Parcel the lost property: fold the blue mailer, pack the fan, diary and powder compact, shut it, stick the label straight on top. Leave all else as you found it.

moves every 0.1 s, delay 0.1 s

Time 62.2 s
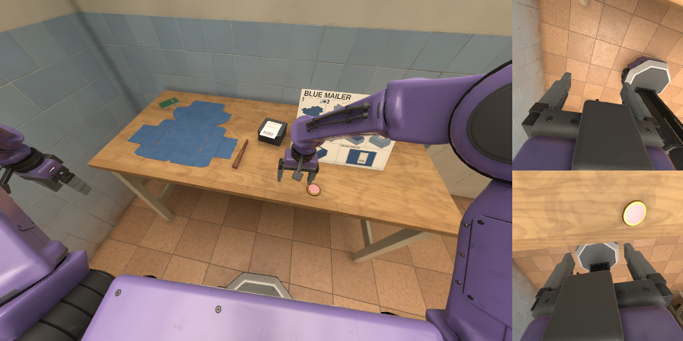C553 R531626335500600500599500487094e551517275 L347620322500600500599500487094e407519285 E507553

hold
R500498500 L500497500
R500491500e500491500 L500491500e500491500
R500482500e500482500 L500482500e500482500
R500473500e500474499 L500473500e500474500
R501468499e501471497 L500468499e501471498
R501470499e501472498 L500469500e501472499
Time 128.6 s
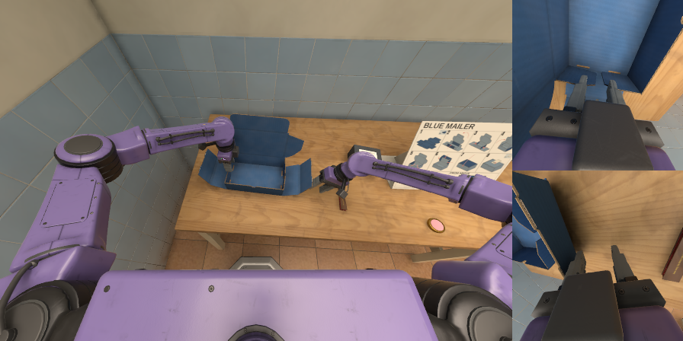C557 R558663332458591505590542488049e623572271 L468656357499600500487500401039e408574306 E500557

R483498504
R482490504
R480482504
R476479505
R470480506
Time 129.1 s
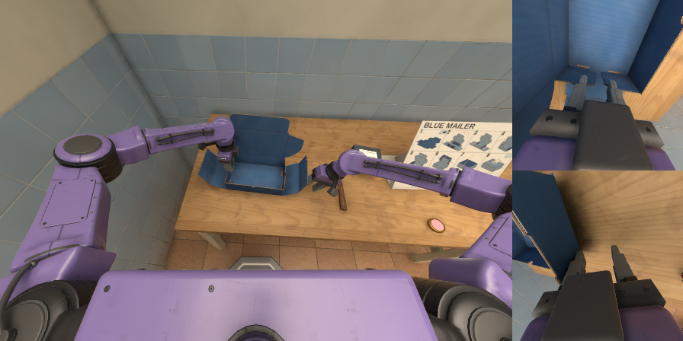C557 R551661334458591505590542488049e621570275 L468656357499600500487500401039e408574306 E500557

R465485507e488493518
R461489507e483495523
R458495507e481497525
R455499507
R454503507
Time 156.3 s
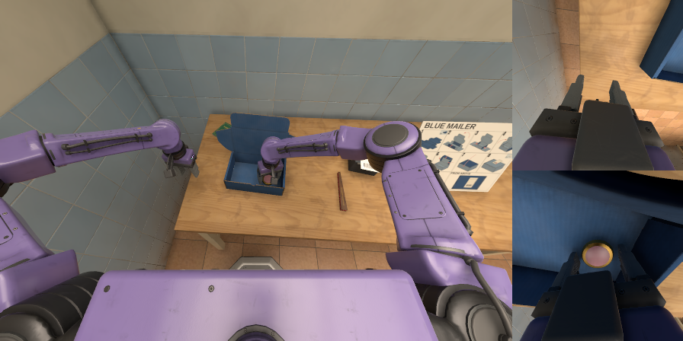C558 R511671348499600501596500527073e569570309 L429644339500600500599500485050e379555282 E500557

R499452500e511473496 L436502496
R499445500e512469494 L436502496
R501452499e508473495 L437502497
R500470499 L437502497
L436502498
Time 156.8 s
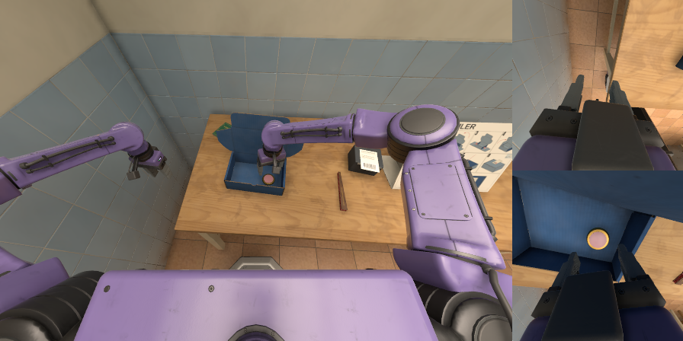C557 R511651348499600501596500527073e574558307 L401645338501600500599499485050e369560267 E500557

R500498500 L436502498
L436502498
L436501497
L436501497
L436501497
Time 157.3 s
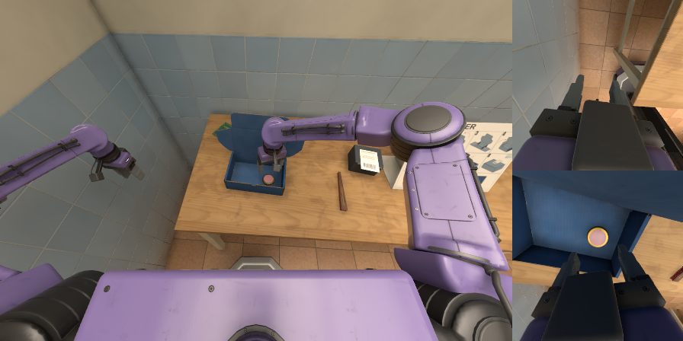C558 R511650348500600501596500527073e574557307 L374645337501600500599499485050e365565258 E500557

L448502498
L469501499
hold
L499499500
hold
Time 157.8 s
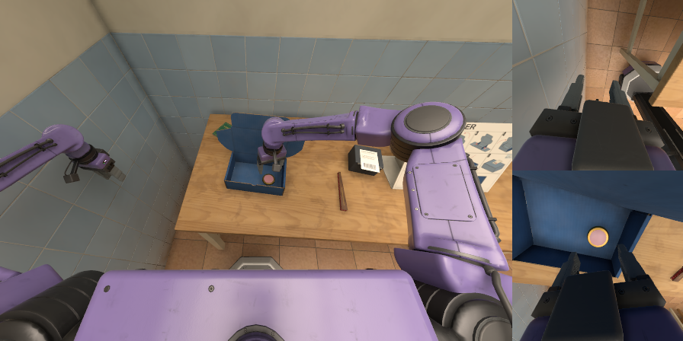C558 R511650348500600501596500527073e575557307 L358646336501600500599499485050e365566256 E500557

hold
hold
B500500499
B501500493
B502500481
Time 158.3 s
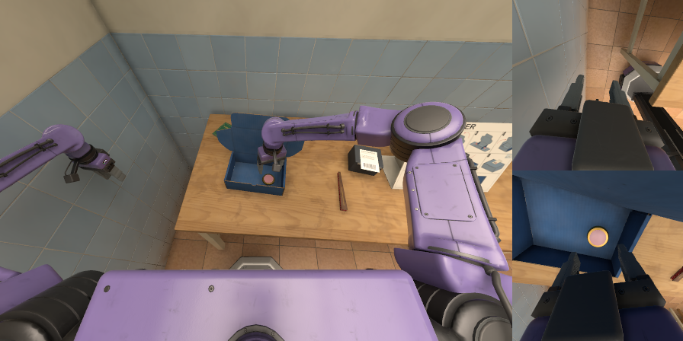C557 R511650348500600501596500527073e574557307 L358646336500600500599500485050e365566256 E500557

B503500465
R502501501 L502500502 B504500451
R503501501 B505500440
L502499502 B506500432
B507500425
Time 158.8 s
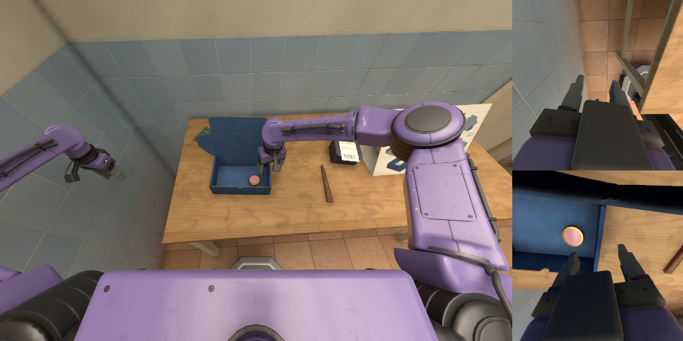C558 R511650348500600501596500527073e572557308 L358646337500600500599500485050e364566253 E500557

R501499499 B507499420
L501500500 B507499419
B507499421
B507499426
B506500432
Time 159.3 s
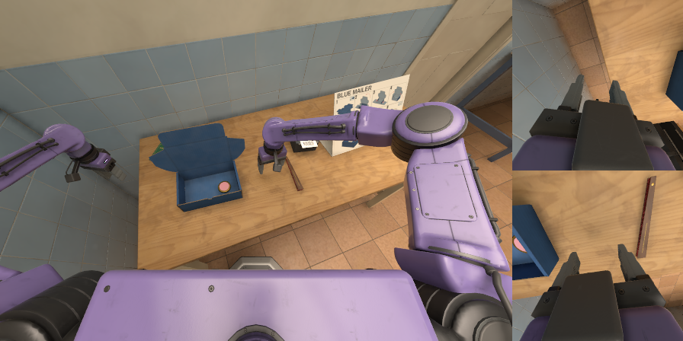C558 R512650348500600501596500527073e572557308 L358646337500600500599500485050e364566253 E500557

B505500442
L499499499 B504500454
R499500499 B503500468
L498500498 B502500482
R498500500
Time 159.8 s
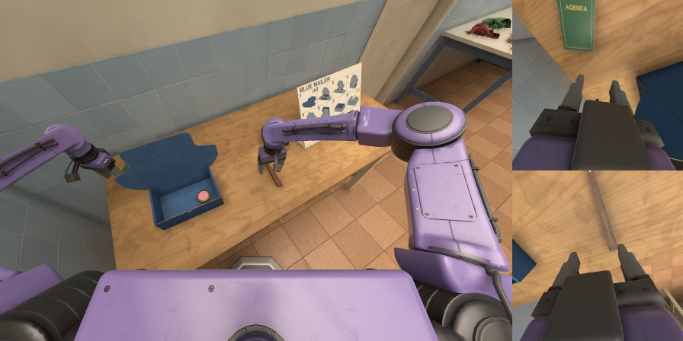C558 R511650348499600500596500527073e574557307 L358646337500600500599500485050e364566256 E500557

L498501498
L499500499
hold
R500500500
hold
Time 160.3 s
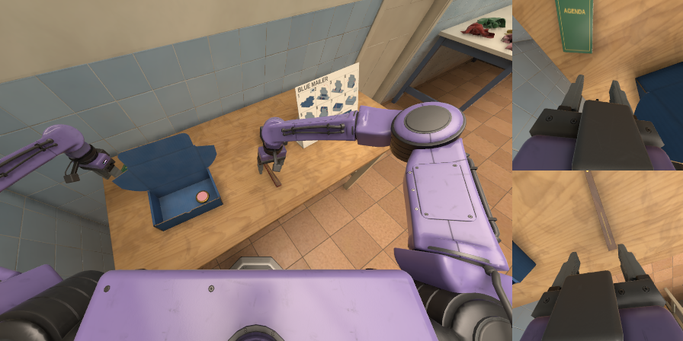C557 R511650348500600501596500527073e574557307 L357646336500600500599500485050e365566257 E500557

hold
hold
L491508515505497500540
L483517530509494499540
L476524542512492499536
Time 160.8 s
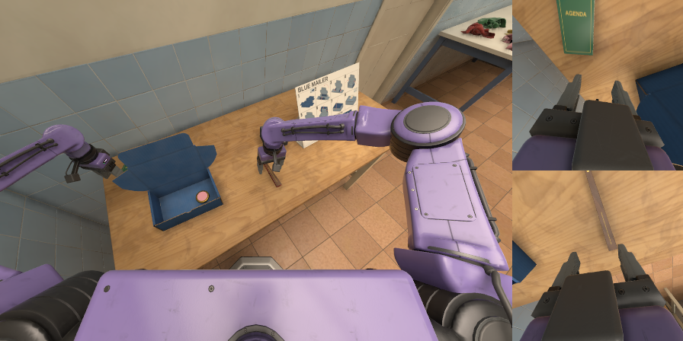C557 R511650348500600501596500527073e574557307 L356647339501600503599500487074e365566257 E500557

L475527545513492499500
L475530544512493500500
L478531538511494500500
L485522526
L493512513505498501500
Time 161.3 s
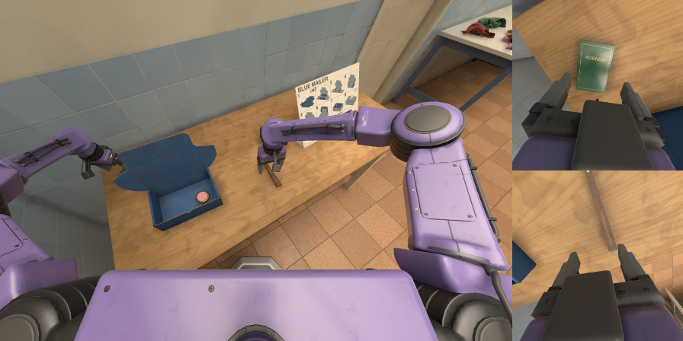C558 R511650348500600501596500527073e574557307 L346660356501598518600499497094e372569274 E500557

hold
hold
hold
L499500500500500500500
hold
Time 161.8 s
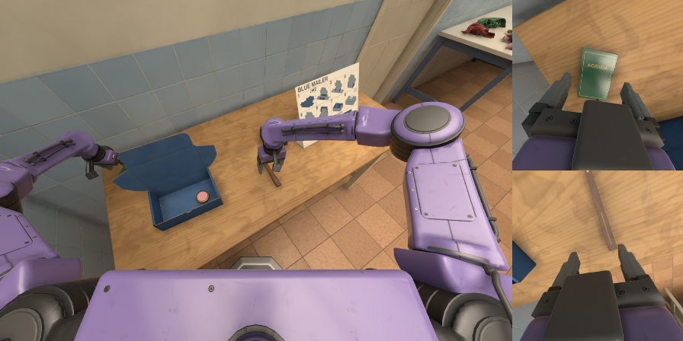C557 R511650348500600501596500527073e574557307 L345661358500598521600500498094e373571277 E500557

L499506500
L500517500
L500526499
L500527500
L500521500
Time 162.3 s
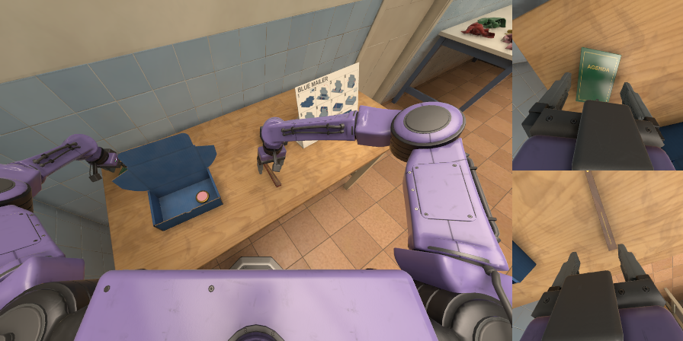C557 R511650348500600501596500527073e574557307 L345667358500598521600500498094e375574279 E500557

L501514501500500500500
L500508500
L500504500
hold
hold
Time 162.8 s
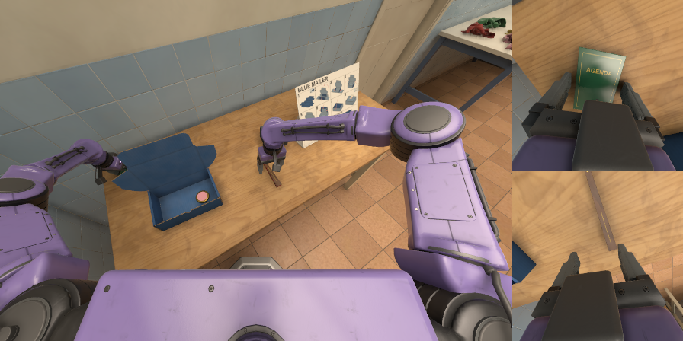C557 R511650348500600501596500527073e574557307 L345672358500598521600500498094e377578281 E500557

hold
L500500499500500500472
hold
hold
hold
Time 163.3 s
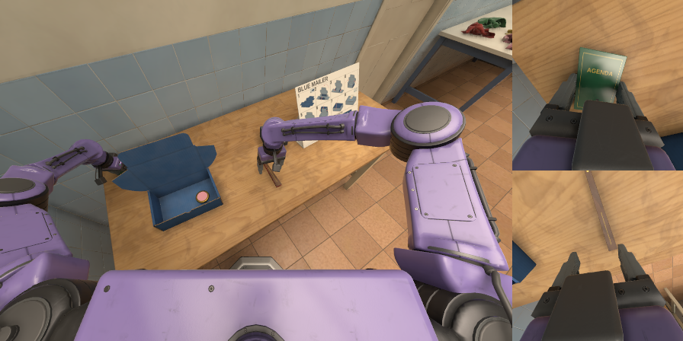C557 R511650348500600501596500527073e574557307 L345672358500598521600500498074e377578281 E500557

hold
L500499500
L500495500
L501475497500499500500
L502453493500498500500e481471474
L503437487500497500500
L505436478500497500500
L508449463499496499500
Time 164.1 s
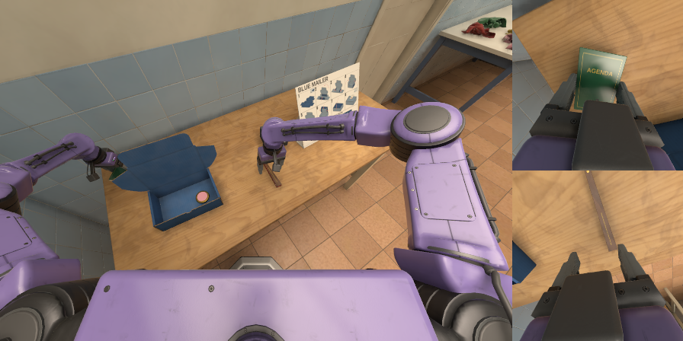C558 R511650348500600500596500527073e574557307 L345660356500598521600500500074e372570273 E500557

L512466450499495499500
L515484439499494499500
L517494435500494499500
L518499433500494499500
L517499432500493500500e510548426
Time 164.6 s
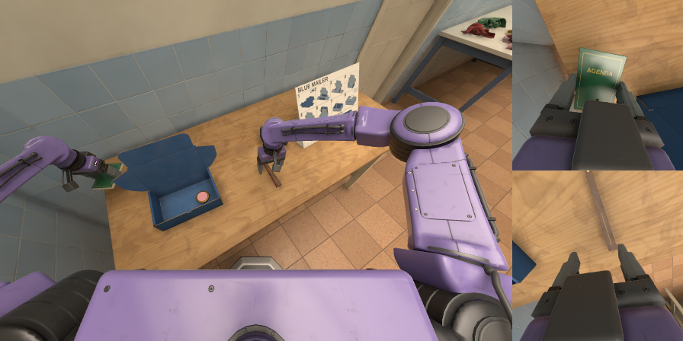C557 R511650348500600500596500527073e574557307 L350646336498598521600500507074e363574243 E500557

L516499432499493500500e518540430
L517499431499493500500
L521499434499493500500
L529500438499492500500
L541500454499491500500e526508455
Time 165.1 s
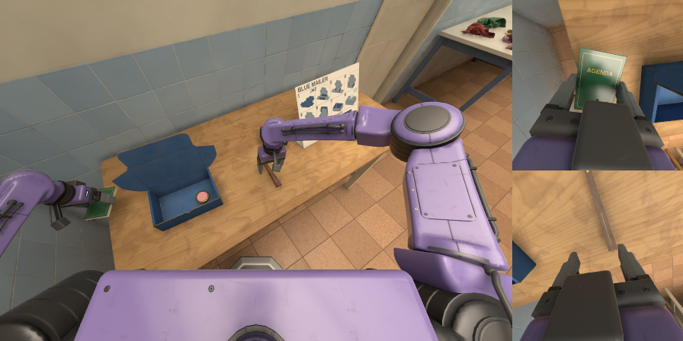C558 R511650348500600500596500527073e574557307 L357646307496598521599500517074e370591212 E500557

L553500472499490499500e516500473
L561500496499491499500e500495497
L563500515499492499500e484488521
L562500529499493500500e472485542
L560500535500493499500
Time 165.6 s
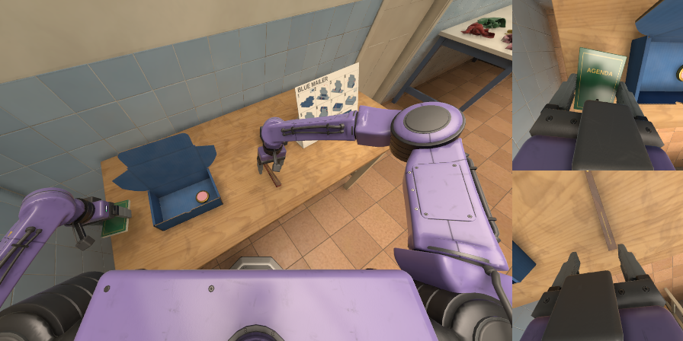C557 R511650348500600501596500527073e574557307 L378646297493598520595500530074e375591202 E500557

L559500537500494499500
L559500537500494499500
L558506537500494500500
L553512534501493500500
L536512523
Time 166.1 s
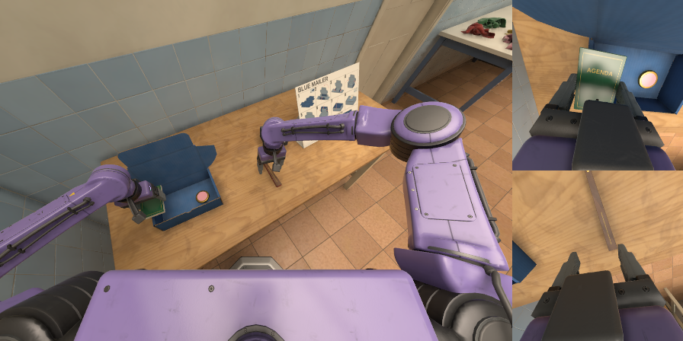C557 R511650348500600501596500527073e574557307 L404646312491598518592501540074e363579233 E500557

L519507511501497499500
hold
hold
hold
L499518501500501500500
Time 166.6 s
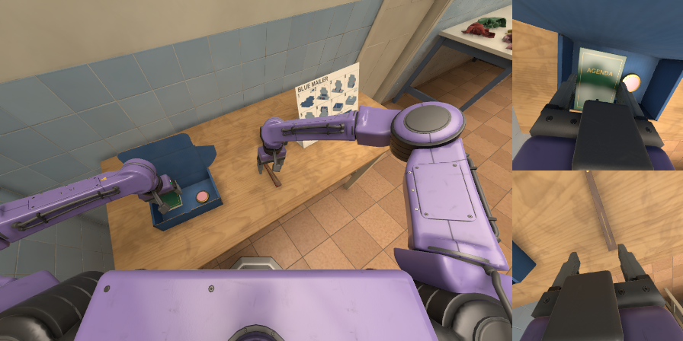C557 R511650348500600501596500527073e574557307 L413649318491598519590500544074e363571250 E500557

L499536501
L499550500
L500550499
L500540499
L501527499
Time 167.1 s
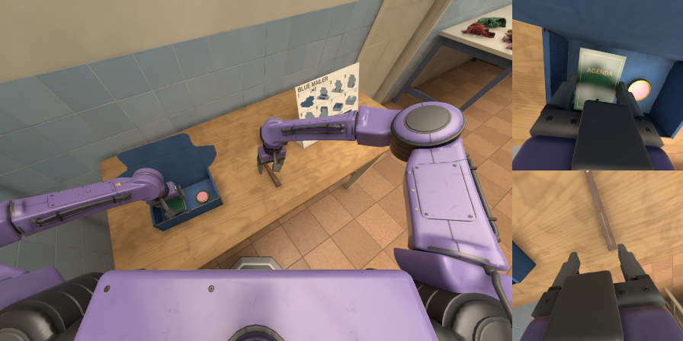C558 R511650348500600501596500527073e574557307 L413663318491598518590500543074e365570257 E500557

L501515500
L500508500
hold
hold
hold
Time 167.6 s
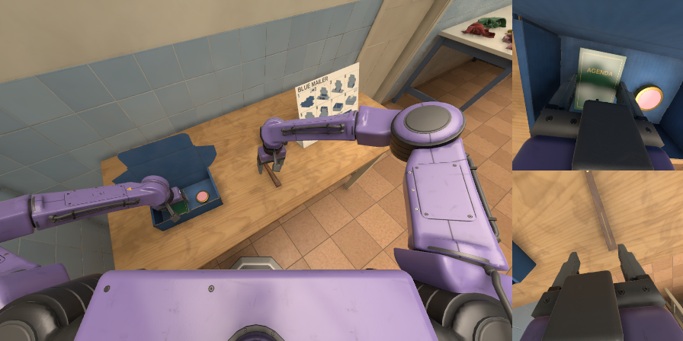C557 R511650348500600501596500527073e574557307 L413671318491598519590500543074e366570262 E500557

hold
hold
L501499499
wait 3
R500500500500500500477 L500500500500500500514
hold
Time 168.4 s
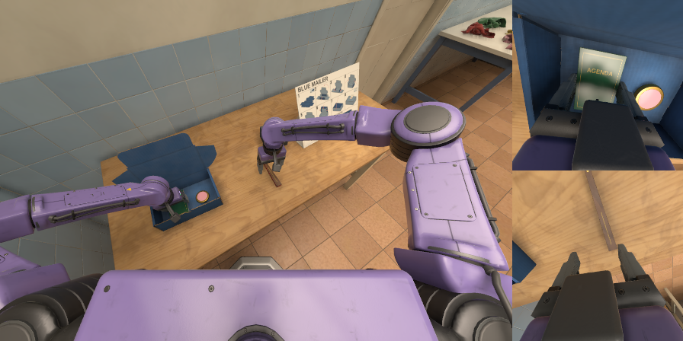C557 R511650348500600501596500527073e574557307 L413671318491598519590500543074e366570262 E500557

hold
hold
R501501502500499500500 L500499500
R502510514500493500500 L500494500
R503520527500486500500 L500486500
R504531535499484500500 L500472500
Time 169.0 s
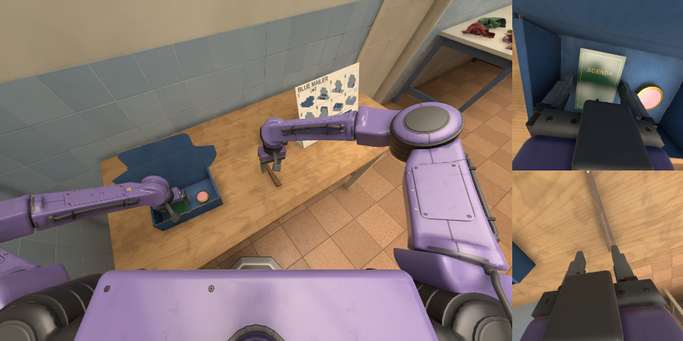C557 R511651349500600500596500529050e574558307 L413671318491598519590500543088e366570262 E500557

R504534533500487500500 L500459500
R503526522 L500449500
R501513510501497500500 L500446500
L501460499
hold
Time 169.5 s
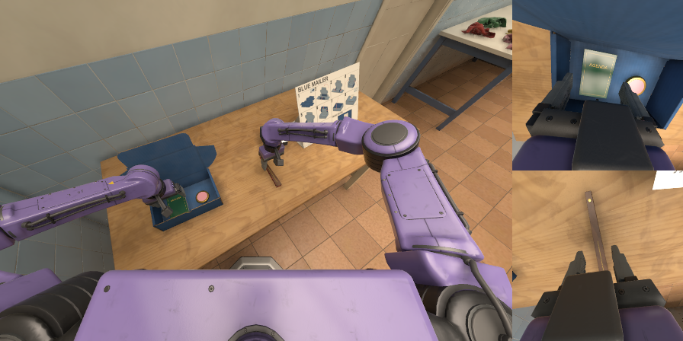C558 R512662360500600499590501544050e568569309 L413654318491598519590500543088e363570250 E500557

L500495500
hold
hold
R501512501e498511500
R502523501e496516500
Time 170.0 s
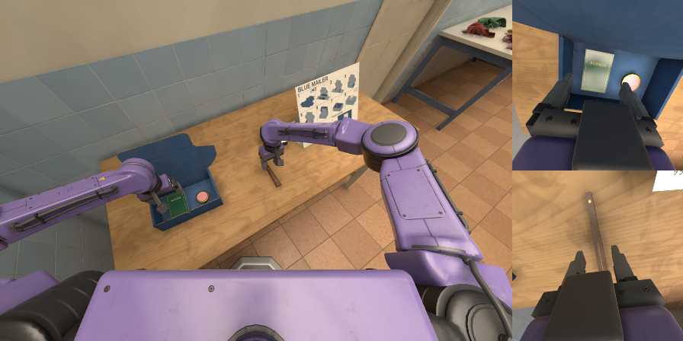C558 R512662360500600500590500544050e568569309 L413649318491598519590500543088e363571249 E500557

R502529501500501499500e493520500
R501524501e495516499
R500518500e496512499
R500512499
hold
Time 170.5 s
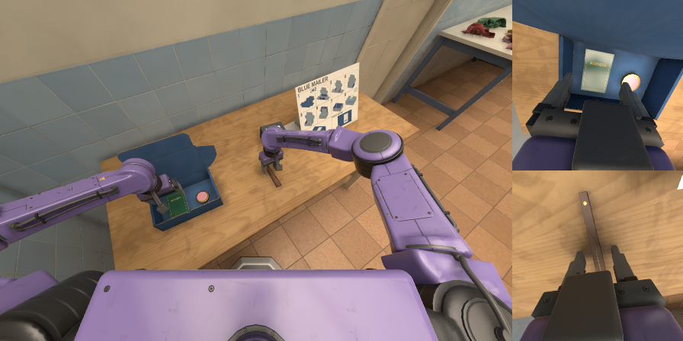C558 R513672361501600500590500544050e565576309 L413649318491598519590500543088e363571249 E500557

R500502500
hold
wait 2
R500500500500500500460
R500500500500500500460
R500500500500500500464
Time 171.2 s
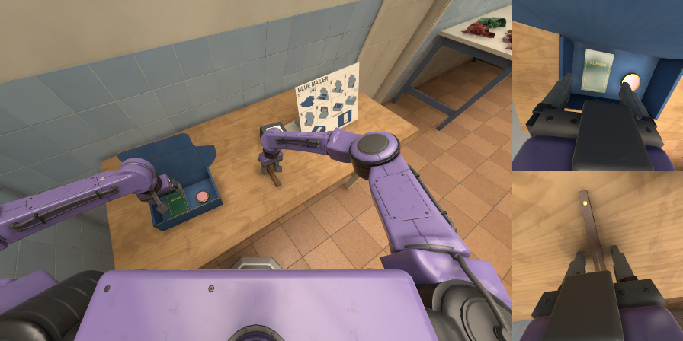C557 R513673361501600500590500544044e565577309 L413649318491598519590500543088e363571249 E500557

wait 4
R501499500
R502488498
R504469493500501500500
R508455483500502500500
R514453472500504500500e535459493
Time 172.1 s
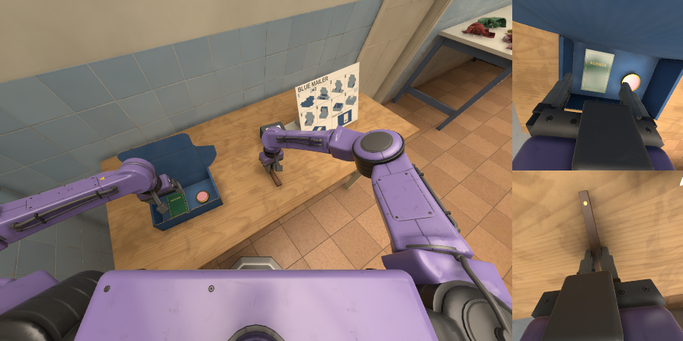C558 R513670360501600500590499543017e567574309 L413649318491598519590500543088e363571249 E500557

R520462460499505500500e541462488
R524472453499506500500e542468485
R527480448499507500500e541471482
R527484446499508500500
R527486445499508500500
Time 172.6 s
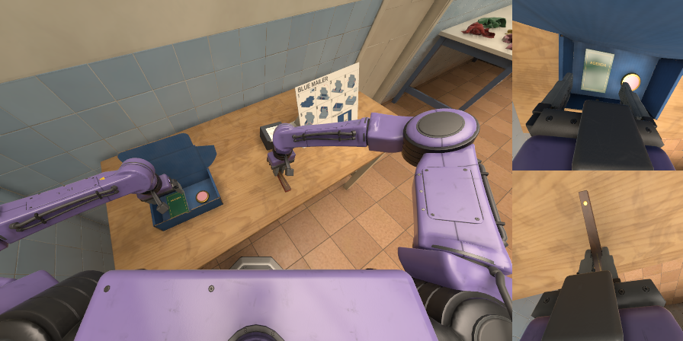C557 R521654344500600501593499537017e583558304 L413649318491598519590500543088e363571249 E500557

R527486445498507500500e536479475
R528486445498507500500e535484473
R528486446499507499500e537486470
R523488455499506499500e527489475
R514493472
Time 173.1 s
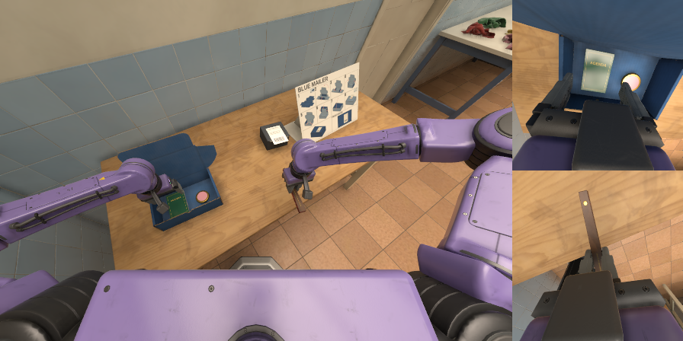C557 R533648321500600501597500526017e599549293 L413649318491598519590500543088e363571249 E500557

hold
hold
hold
hold
B500500503
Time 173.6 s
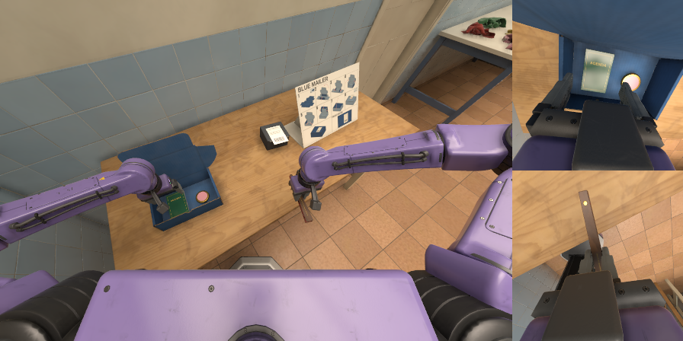C558 R537646314501600500597499523017e604547289 L413649318491598519590500543088e363571249 E500557

B500500513
B501500527
R498500500 B501500543
L498501499 B501500555
R498499500 B501500566
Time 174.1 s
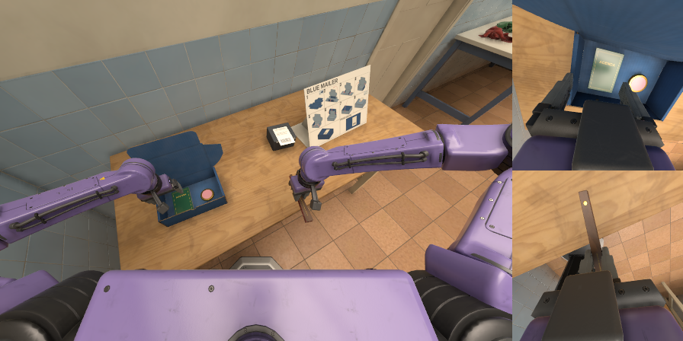C557 R536646314500600500597500523017e603547289 L413649318491598519590500543088e363571249 E500557

R499499500 B502500573
B502500578
B502500579
B502500578
L499499499 B502500574
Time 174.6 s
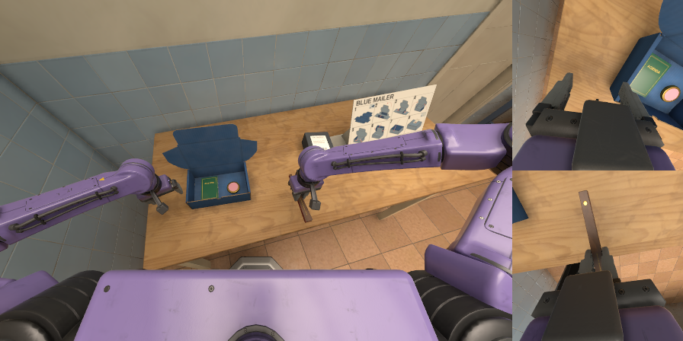C558 R536646314501600500597500523017e603547289 L413649317491598519590500543088e363571248 E500557

L500499499 B502500566
B501500556
B501500543
L501500501 B501500529
B501500514
